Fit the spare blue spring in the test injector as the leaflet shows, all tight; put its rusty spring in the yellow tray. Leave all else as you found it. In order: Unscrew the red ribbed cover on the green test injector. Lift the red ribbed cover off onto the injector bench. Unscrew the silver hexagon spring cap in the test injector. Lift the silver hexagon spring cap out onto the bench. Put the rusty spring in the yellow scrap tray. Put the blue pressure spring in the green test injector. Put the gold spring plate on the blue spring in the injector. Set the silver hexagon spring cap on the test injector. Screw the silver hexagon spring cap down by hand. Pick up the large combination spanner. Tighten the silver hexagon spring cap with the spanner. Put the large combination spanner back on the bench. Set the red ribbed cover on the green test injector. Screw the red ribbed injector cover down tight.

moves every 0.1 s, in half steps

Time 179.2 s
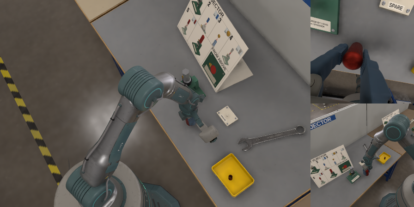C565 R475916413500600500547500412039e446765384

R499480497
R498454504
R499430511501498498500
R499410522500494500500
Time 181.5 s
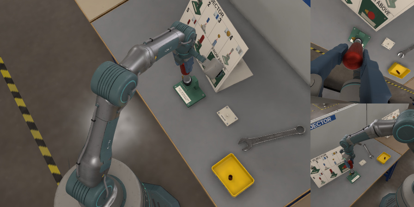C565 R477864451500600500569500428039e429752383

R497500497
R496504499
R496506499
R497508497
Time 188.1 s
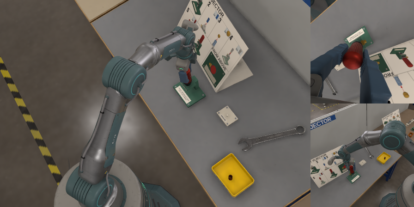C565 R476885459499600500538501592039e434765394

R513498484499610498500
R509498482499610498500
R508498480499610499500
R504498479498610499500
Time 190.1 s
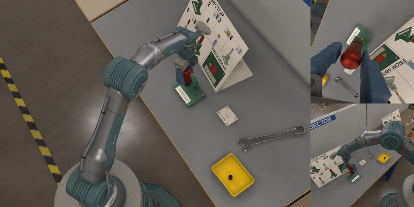C565 R477885460500600500554500584054e434765394

R477496505500392500500
R477496500501392502500
R477498495500392502500
R476498491500392500500
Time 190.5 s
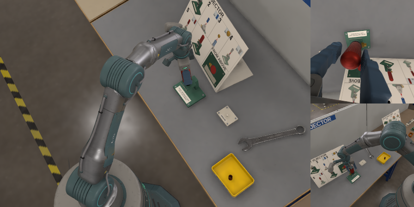C565 R472885461500600500475500597054e432764394

R478496488500392500500
R481496484500392500500
R486498479500392500500
R489496478498392501500
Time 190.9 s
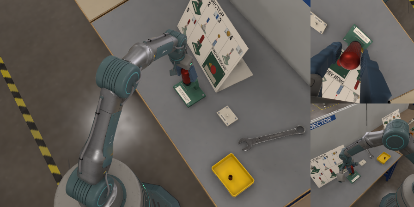C565 R468885458500600501412500547054e430761393

R494496476498392501500
R497498476498392501500
R502498474500392500500
R507496477500392500500
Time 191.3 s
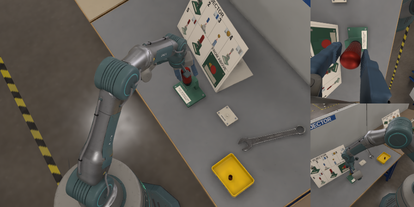C565 R468885454500600500403500477054e430759390

R511496481498396499500
R513498489498418499500
R513498495499444499460
R506498498499470498460
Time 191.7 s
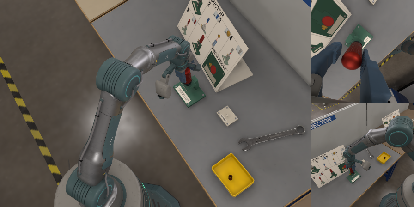C565 R471885451499600500443500418054e431759389

R501496497500490500460
R499496498
R499496498502502499460
hold
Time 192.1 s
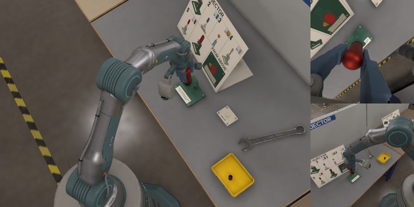C565 R471885451500600500446500416039e431759389

hold
R499496498500500500500
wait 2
R496496500500520500500
R492496503500546500500
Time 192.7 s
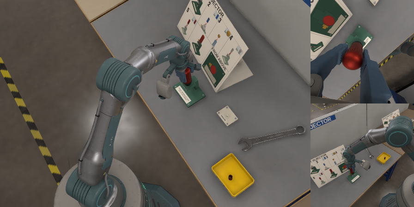C565 R471885451500600500437500422039e431759389

R490496507500574500500
R490496509500596500500
R492496514500606500500
R494496515502608501500
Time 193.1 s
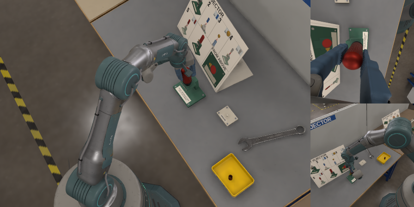C565 R469885454500600499404500473039e430760391

R498496516502608501500
R501496514502608500500
R506496513502608500500
R508496512502608499500
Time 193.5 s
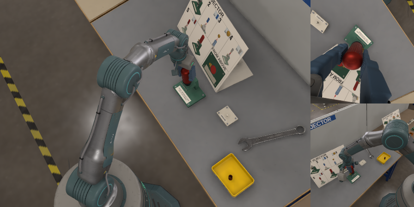C565 R470885458500600499421500561039e430762393

R511496510502608499500
R514496506503608500500
R515496503503608500500
R515496500503608499500
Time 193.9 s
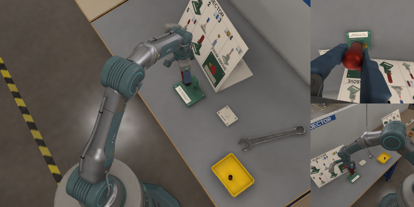C565 R473885460499600499490501600039e432764394

R515496495502608498500
R516496492502608498500
R514496489502608498500
R511496486501608497500
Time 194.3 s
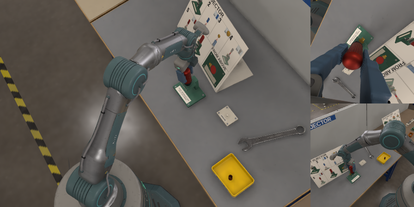C565 R477885459499600500566501575039e434765394

R510496483500610497500
R506496481500610497500
R502496480499608497500
R500496481499604497500
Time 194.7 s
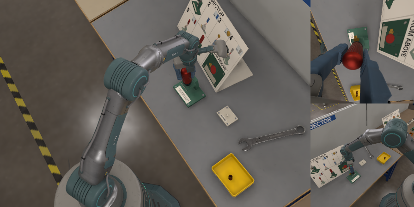C565 R479885455499600500600501502039e435764392

R498496484498582498500
R497496488500556498515
R496496493500530498500
hold
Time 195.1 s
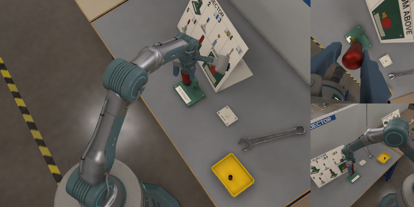C565 R478885453500600501594500466054e435762390

R497496497498500501500
R497496499498496501500
R502498499500478500500
R506498504500456500500
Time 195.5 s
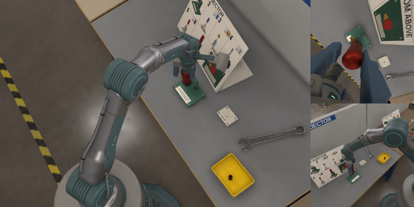C565 R479885454500600500597500477054e435763391

R505498511500426500500
R501498516500404500500
R494496518502394500500
R491496517502392498500
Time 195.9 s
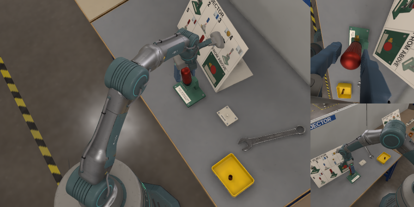C565 R479885458500600500589501546054e435765393

R488496514501392498500
R482498512500392500500
R479498510501392501500
R477496505501392502500
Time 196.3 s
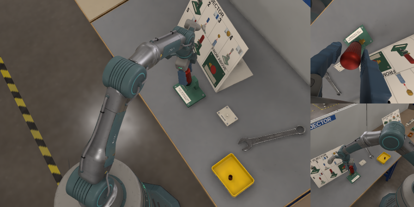C565 R475885461500600500526500597054e434765395

R477496500500392500500
R477496496500392500500
R478496491500392500500
R479496486500394500500
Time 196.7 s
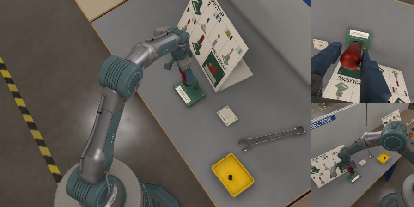C565 R471885460501600500447500585054e431763394

R481498484499394502500
R485498481499392502500
R490498477500392500500
R494496476500392500500
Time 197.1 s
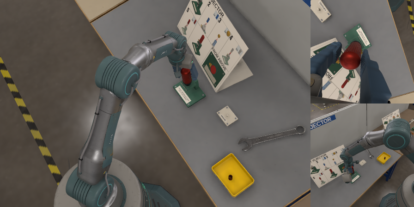C565 R468885456500600501402500519054e430761392

R499496475498392501500
R502498476498392500500
R507496477498392500500
R511496480500398500500
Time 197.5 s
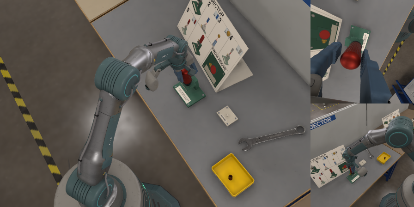C565 R469885452500600500419500442054e430759390

R512496488500418500500
R510498495498444499460
R506498498499470498460
R502498499500490500460
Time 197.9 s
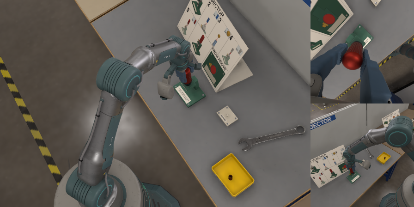C565 R471885451500600500445500416039e431759389

R501496497500500500460
R499496498500506500500
R497496499500522500500
R494496502500544500500
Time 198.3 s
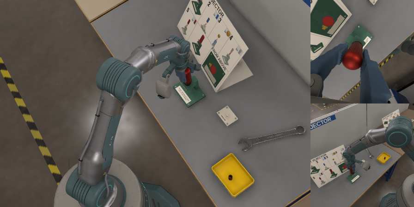C565 R470885451500600500436500423039e431759389

R492496506500572500500
R491496511500596500500
R492496514500606500500
R495496515502608501500
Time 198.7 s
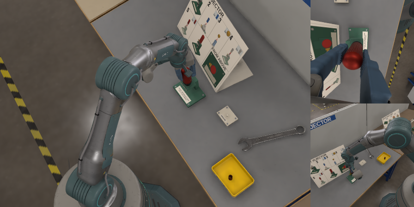C565 R469885454500600499401500484039e430760391

R500496515502608501500
R503496514502608500500
R506496513502608500500
R509496512502608499500
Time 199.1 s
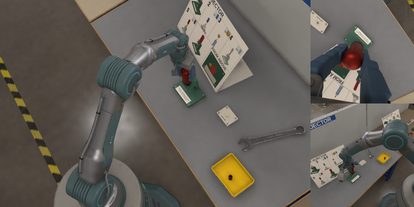C565 R470886458500600499421500562039e431762393

R513496509502608499500
R514496506501608499500
R516496501503608499500
R516496498503608499500
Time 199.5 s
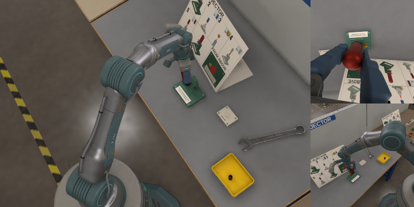C565 R473886460499600499491501600039e432764394

R515496495502608498500
R516496492502608498500
R514496489502608498500
R511496486501608497500
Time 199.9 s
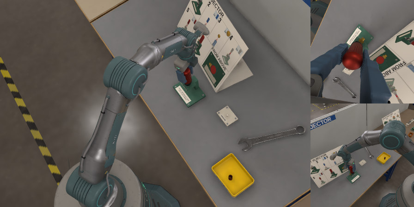C565 R477886459499600500567501574039e434765394

R510496483502608499500
R506496481501608499500
R502496480501608498500
R500496481501604498500
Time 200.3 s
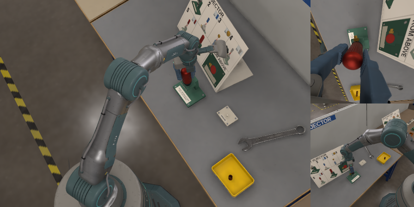C565 R479886455499600500600501502039e435764392

R498496484500582498500
R497496488500556500515
R496496493500530500500
hold
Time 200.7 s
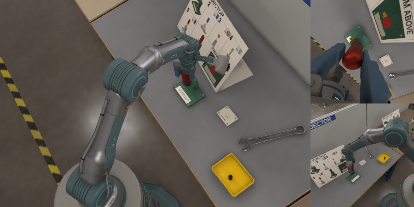C565 R478886453500600500594501466053e435762391

hold
hold
hold
R503496501500480500500
R506496504500454500500
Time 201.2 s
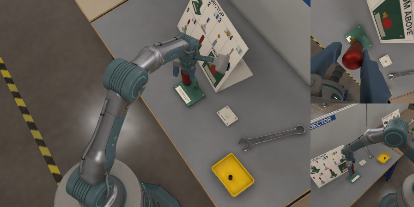C565 R479886454500600500596500472054e435763391

R505498511500426500500
R503498516500404500500
R496496518500394498500
R489496516500392498500
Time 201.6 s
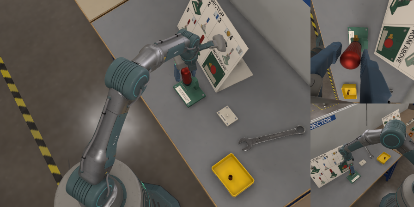C565 R479886457500600499593500537054e435765393

R485496516502392501500
R482498512502392501500
R480498508500392500500
R477496505500392500500
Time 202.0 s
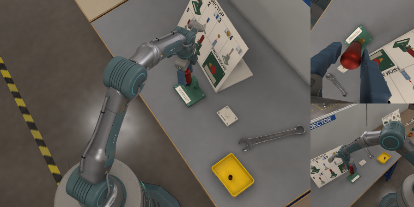C565 R476886460500600499536500593054e434765395

R477496500501392502500
R477498496500392502500
R478498491500392500500
R478496488500394500500
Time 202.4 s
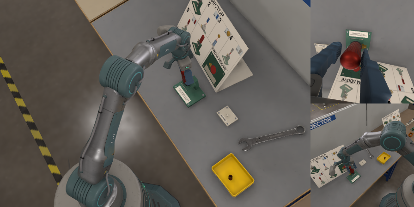C565 R471886460500600500456500590054e431764394

R482496482500394500500
R486496479500392500500
R490498477498392501500
R494496476498392501500
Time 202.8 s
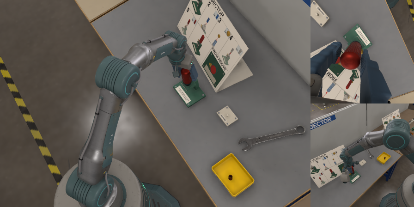C565 R468886457500600500404500529054e430761392

R497498476498392501500
R502498476500392500500
R507496479500392500500
R511496480498398499500
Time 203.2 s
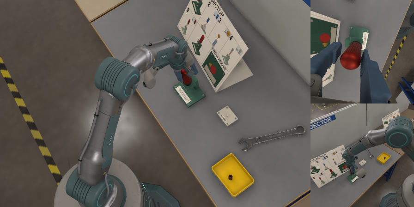C565 R469886452500600501413500450054e430759390

R512496488498418499500
R511498494498442499460
R506498498500470500460
R502498499500492500460
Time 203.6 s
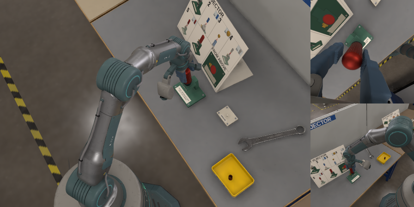C565 R471886451499600500445500417040e431759389

R499496498500500500460
R499496498500504500500
R497496499499522498500
R494496502500544500500
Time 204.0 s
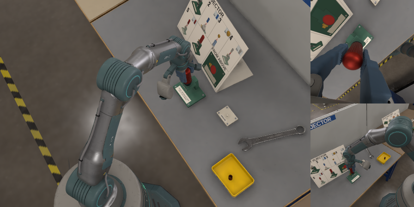C565 R471886451500600500440500420039e431759390

R492496506500572500500
R491496511500596500500
R492496514500606500500
R495496515502608501500
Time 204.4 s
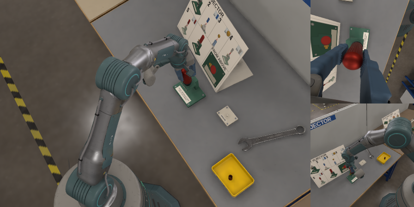C565 R469886454500600499403500474039e430760391

R500496515502608501500
R503496514502606500500
R506496513502606500500
R509496512502608499500
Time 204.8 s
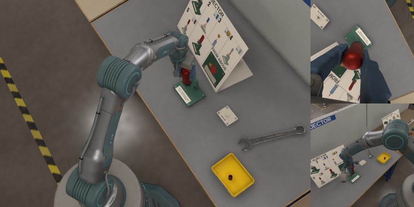C565 R470886458500600499415500553038e431762393

R512496509502608499500
R514496506501608499500
R516496501503608500500
R518496499503608499500
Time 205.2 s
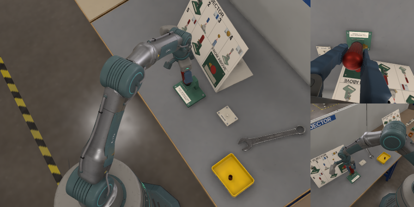C565 R473886460499600499481500598038e432764394

R517496495502608498500
R516496492502606498500
R514496489502606498500
R513496485501608497500
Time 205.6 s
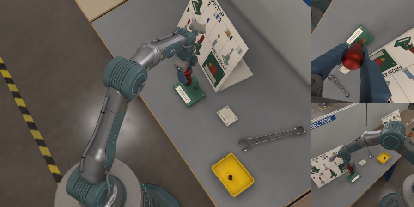C565 R476886459499600500558501582038e434765394

R510496483502608499500
R508496480501608499500
R503496479501606498500
R501496479501602498500
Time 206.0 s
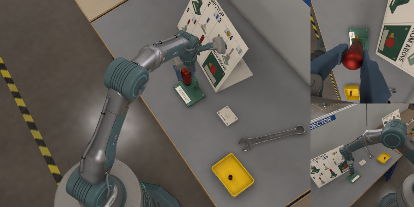C565 R478886456499600500599501514038e435764392

R498496484500584500500
R497496486500558500500
R496496491498532500500
hold
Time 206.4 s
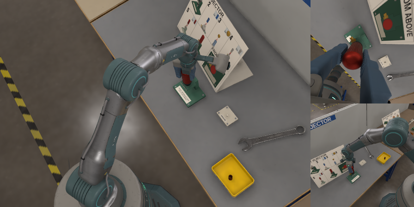C565 R478886453500600500595500469039e435762391

R499496496500504500500
hold
R499496498
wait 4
R499494498
hold
hold
R499494498500502500515
hold
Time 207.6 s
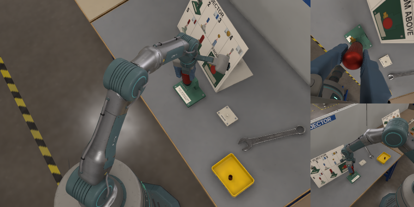C565 R478886453499600500595501468039e435763391

hold
hold
hold
hold
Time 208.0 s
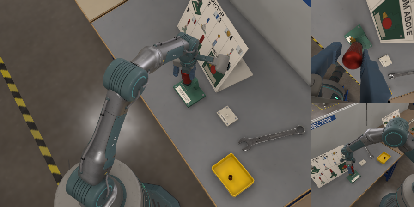C565 R478885454499600500595501467054e435763391

R501498497500490500500
R506498500499472498500
R506498506499448498500
R503498514500424500500
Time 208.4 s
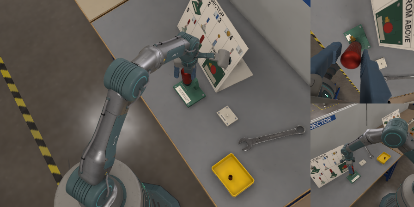C565 R479886454500600500599500488054e436764391

R500496516500410500500
R493496514500406500500
R489496512502418500500
R488498503502438501500
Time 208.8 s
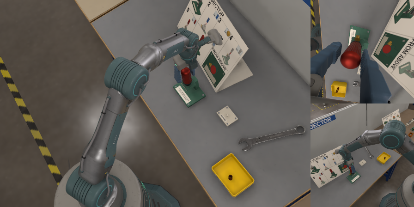C565 R479886458500600499585500552054e435765393

R489498498502462501460
R494496498500484500460
R498496499500498500460
R499498499500502500460
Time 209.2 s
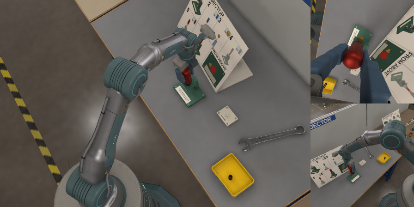C565 R477886458500600499575501566039e435765393

hold
hold
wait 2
R500496497501514499500
R501496496501524499500
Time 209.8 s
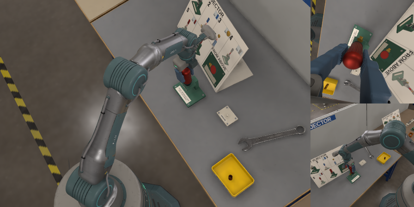C565 R477886458500600499578501563039e435765393

R502498494501530498500
R498496496500494500500
hold
hold
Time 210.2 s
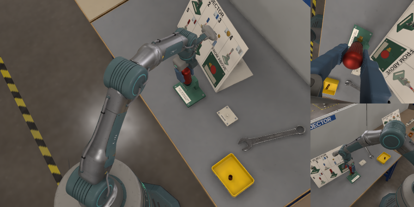C565 R477886458500600499578501563039e435765393

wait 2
R500498497503504500500
R501498496503512500500
R501498496503516500500
R501498496503520500500
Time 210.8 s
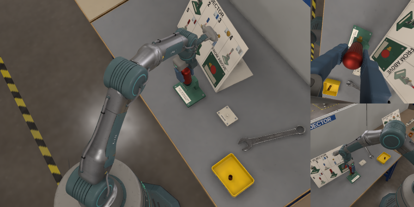C565 R478886458499600500581501559039e435765393

R502498494501520498500
R501498491501520498500
R501498491501520498500
R501498491501518498500
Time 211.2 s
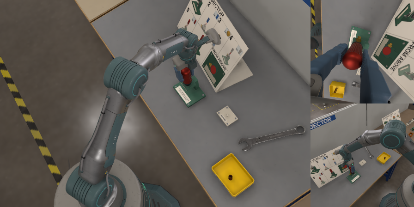C565 R478886458499600500588501548039e435764393

R499498493501514498500
R499498493501512498500
hold
hold
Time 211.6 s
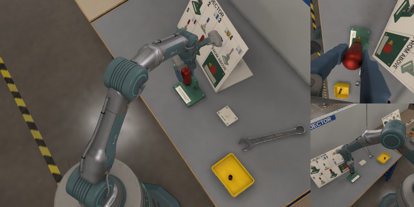C565 R478886457500600500591501542039e435764393

hold
hold
hold
R499496497500500500500
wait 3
R499496497500500500515
hold
